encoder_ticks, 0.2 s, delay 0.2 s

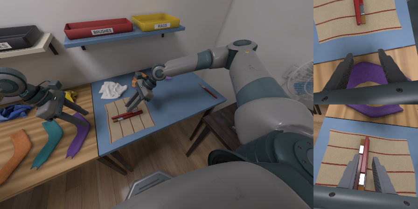R joints 93 44 -105 117 106 -35 -29, 529 -26 73, 0 71 -70, 100 0 0, 30. L joints 85 54 -80 120 98 -78 -24, 519 184 100, 0 -34 -94, -100 0 0, 59. Torso joints 588. Base. Head -23 49. Camera 127 -29 530, 60 -25 -76, -38 -92 0
3106,2550,853,3383,3258,1649,1718,30,3014,2657,1142,3414,3167,1156,1774,59,588,0,0,2048,1791,2607

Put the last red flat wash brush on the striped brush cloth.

3187,2618,806,3424,3240,1615,1799,35,3022,2656,1146,3413,3175,1149,1776,59,581,0,0,2048,1791,2607
